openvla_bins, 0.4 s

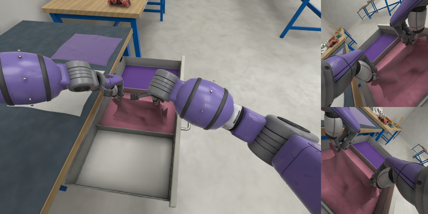R -18 -23 601, 0 59 81, -11 -80 58, 0, tips 14 40 125, 22 50 126, 4 50 125, -13 47 122. L -173 -43 613, -1 59 81, -37 75 -55, 0, tips 15 -39 125, 22 -51 126, 5 -50 125, -13 -47 122. Base. Head 6 54. Camera 1277, 0 -58 -81

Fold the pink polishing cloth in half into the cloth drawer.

130 127 158 128 128 128 0 128 128 128 128 128 128 128 128 128 128 128 128 130 128 159 129 128 128 1 128 128 128 128 128 128 128 128 128 128 128 128 128 128 128 128 128
